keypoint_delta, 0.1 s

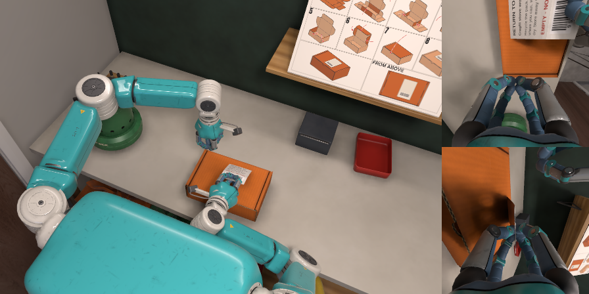R 47 953 601, 33 38 86, 77 -64 -2, 0, tips 0 -6 122, 6 0 123, 0 6 122, -5 0 122. L -23 928 710, 0 100 1, 39 0 -92, 5, tips 0 9 124, 8 0 123, 0 -9 123, -9 0 123. Base. Camera 1945, 1 80 60, 100 -1 0

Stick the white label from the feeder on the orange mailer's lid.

R499513495498505498498506498t500508495i485498490m500486491r523498482 L500500500498500504502500496t500499500i500500500m500501500r500500500 B500500500
